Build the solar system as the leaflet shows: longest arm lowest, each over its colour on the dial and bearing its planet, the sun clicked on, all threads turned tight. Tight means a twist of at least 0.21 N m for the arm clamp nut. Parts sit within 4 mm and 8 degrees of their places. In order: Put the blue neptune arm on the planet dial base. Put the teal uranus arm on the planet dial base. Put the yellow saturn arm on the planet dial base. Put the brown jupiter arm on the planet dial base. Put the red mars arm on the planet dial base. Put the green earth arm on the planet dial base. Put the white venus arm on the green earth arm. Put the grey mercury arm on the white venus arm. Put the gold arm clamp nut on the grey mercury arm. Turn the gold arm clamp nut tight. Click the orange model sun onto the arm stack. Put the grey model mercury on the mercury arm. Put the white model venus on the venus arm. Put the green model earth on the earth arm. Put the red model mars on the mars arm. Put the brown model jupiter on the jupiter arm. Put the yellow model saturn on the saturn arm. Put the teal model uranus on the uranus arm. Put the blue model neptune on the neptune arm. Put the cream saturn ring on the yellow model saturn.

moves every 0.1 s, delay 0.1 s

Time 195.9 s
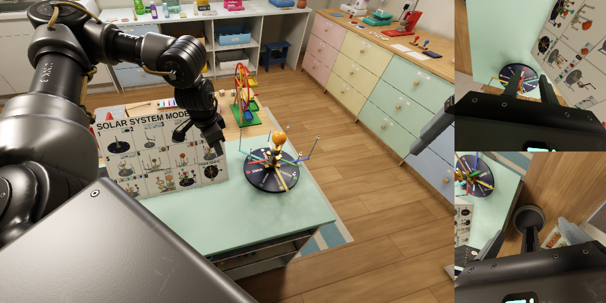C548 R582556292500600500581500442110e590469226 L490619359520598511458499591037e421537361 E536548

L440528488498504503500
L442530487499504502500
L441529486499505501500
L440525486499505501500
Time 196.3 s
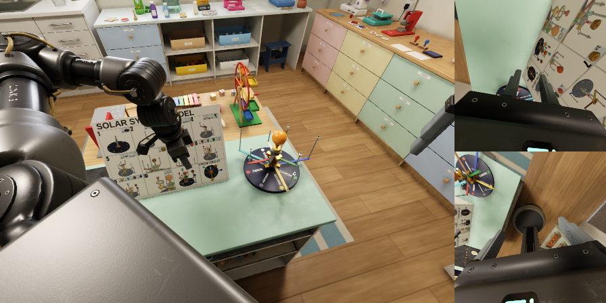C548 R582556292500600500581500442110e590469225 L465631353517598507464499593037e398547351 E536548

L438519485500504501500
L438512484500504501500
L438507481500505500500
L439503481500505500500e459507429
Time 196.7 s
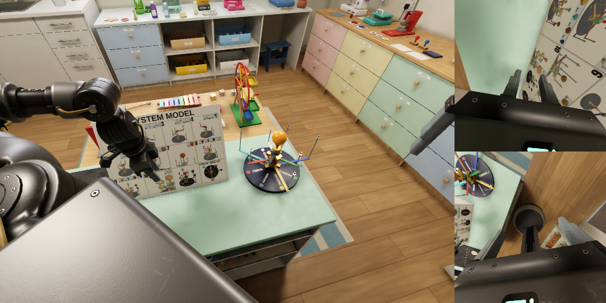C548 R582556292500600500581500442110e591469225 L439638347517598506470500595037e374556328 E536548

L437502479500505499500e466490428
L437500478500505499500e473479430
L437500477501505499500
L439502476501505499500
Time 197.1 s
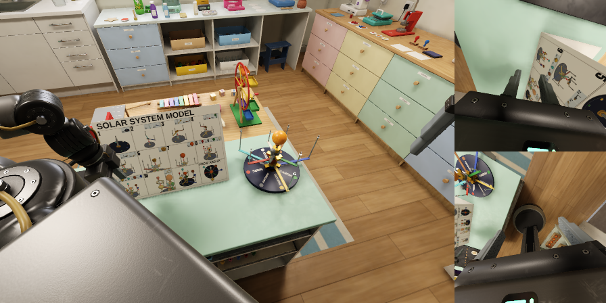C548 R582556292500600500581500442110e591469226 L414638338519598504477500597037e360554298 E536548

L440506474501505498500
L440509473500505498500e496496448
L442512472500505498500e499499456
L442514470500505498500
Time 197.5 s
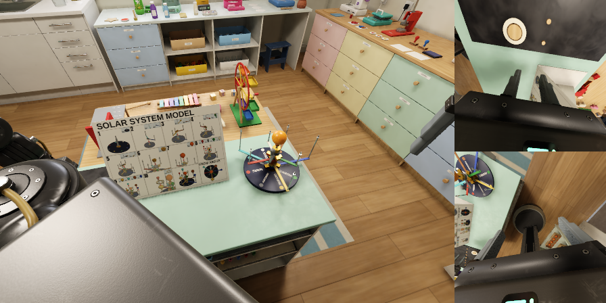C548 R582556292500600500581500442110e590469226 L389641328523597504484500599037e356550274 E536548

L443514469500505498500
L444514469500505499500
L447515470500505499500
L452515472500504500500e501502494
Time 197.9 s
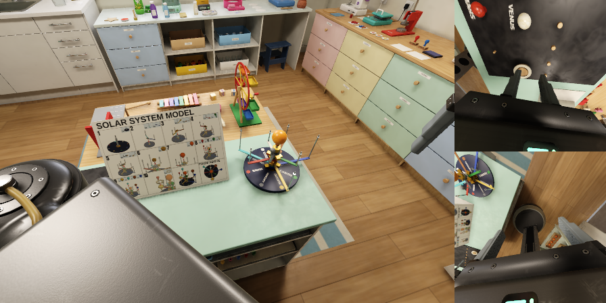C548 R582555292500600500581500442110e590469225 L365647315526597502491500600037e357548262 E536548

L462515478500503500500e499506497
L473514484500502501500
L485511492500502501500
L494507497
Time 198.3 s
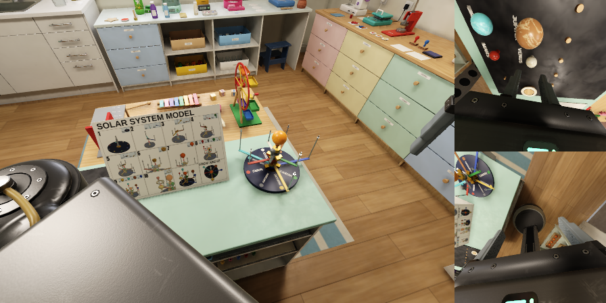C548 R582556292500600500581500442110e591469226 L351653306526596501495500600037e357550261 E536548

hold
L501501500
hold
L500500500
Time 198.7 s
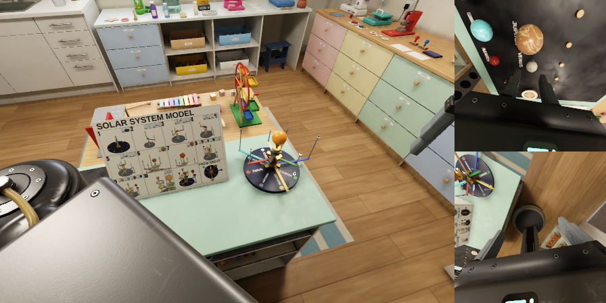C548 R582556292500600500581500442110e590469226 L350655306526597501496500600037e357551261 E536548

hold
L500501500
L500504500
L500509501
L500514501
